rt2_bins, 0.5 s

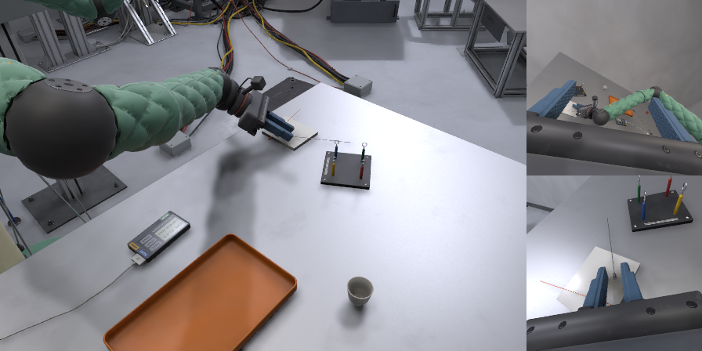R 860 -209 26, 78 -26 -57, -31 -95 0, 21. L 708 161 449, 36 -93 -7, -84 -36 40, 110. Camera 671 -1013 615, 11 74 -66, 98 -19 -5

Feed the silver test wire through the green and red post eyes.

0 128 128 126 128 128 128 255 128 128 128 128 128 128 0
